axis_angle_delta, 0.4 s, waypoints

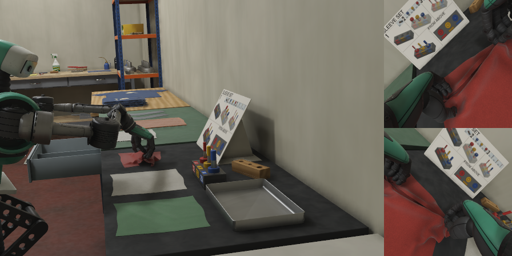R 624 20 42, 2 -1 -100, 97 -22 2, 0, tips 20 55 117, 22 67 126, 5 43 121, -13 51 122, -28 54 109. L 692 200 15, 2 -1 -100, -89 45 -2, 33, tips 14 -17 124, 21 -65 126, 4 -65 125, -12 -63 122, -28 -65 109. Base. Camera -170 -1778 526, 49 85 -19, 86 -50 -5

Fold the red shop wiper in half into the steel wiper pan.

right position: 0.1 0.0 -0.1; rotation: -0.50 0.82 0.27 0.2; gripper: 0.0; thumb: 0.0 1.8 -1.1; index: -0.2 -2.5 -0.9; middle: 0.0 -0.3 -0.2; ring: 0.0 0.0 0.0; little: 0.0 0.1 0.0
left position: 0.0 0.1 -0.5; rotation: -0.15 0.41 0.90 0.1; gripper: 1.4; thumb: 0.1 -0.1 0.0; index: -0.1 1.0 0.0; middle: 0.0 0.8 0.0; ring: 0.0 1.0 -0.1; little: 0.0 0.8 0.0
base: 0.0 0.0 0.0
